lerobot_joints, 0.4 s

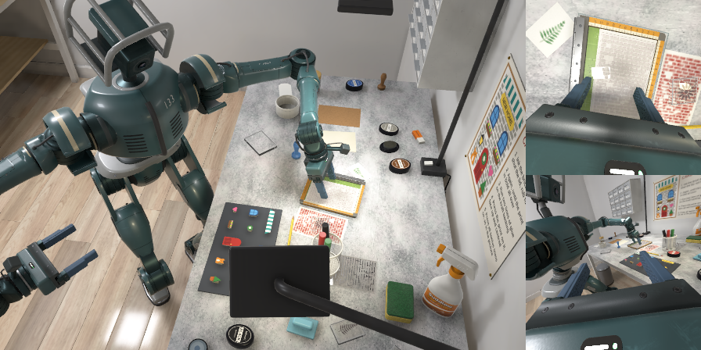R joints 74 86 -77 93 -1 91 -93, 364 -314 239, -13 99 0, 99 13 0, 90. L joints 86 76 -93 114 -113 78 72, 451 389 30, 30 18 -94, 51 -86 0, 76. Torso joints 268. Base. Camera 1089 -317 1086, -55 40 -73, 60 80 -2
{"right_j1.pos": 74.1, "right_j2.pos": 85.6, "right_j3.pos": -77.4, "right_j4.pos": 92.7, "right_j5.pos": -1.3, "right_j6.pos": 90.6, "right_j7.pos": -93.2, "right_grip.pos": 82, "left_j1.pos": 86.0, "left_j2.pos": 75.8, "left_j3.pos": -92.9, "left_j4.pos": 114.5, "left_j5.pos": -113.0, "left_j6.pos": 77.7, "left_j7.pos": 72.4, "left_grip.pos": 69, "t1.pos": 268.5, "forward.pos": 0.0, "left.pos": 0.0, "turn_left.pos": 0.0}

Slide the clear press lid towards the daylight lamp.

{"right_j1.pos": 74.2, "right_j2.pos": 85.5, "right_j3.pos": -77.4, "right_j4.pos": 92.7, "right_j5.pos": -1.3, "right_j6.pos": 90.5, "right_j7.pos": -93.1, "right_grip.pos": 82, "left_j1.pos": 84.7, "left_j2.pos": 77.5, "left_j3.pos": -92.5, "left_j4.pos": 123.1, "left_j5.pos": -111.0, "left_j6.pos": 81.7, "left_j7.pos": 81.1, "left_grip.pos": 69, "t1.pos": 268.0, "forward.pos": 0.0, "left.pos": 0.0, "turn_left.pos": 0.0}
